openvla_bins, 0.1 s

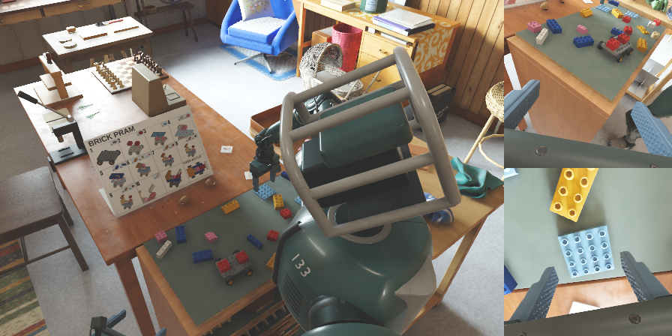R 47 59 1494, 0 77 64, -75 42 -51, 75. L -273 386 959, 37 -18 91, 91 25 -32, 110. Base. Camera 1055, -1 -77 -64

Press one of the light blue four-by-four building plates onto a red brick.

128 128 128 128 128 128 174 128 128 128 128 128 128 255 128 128 128
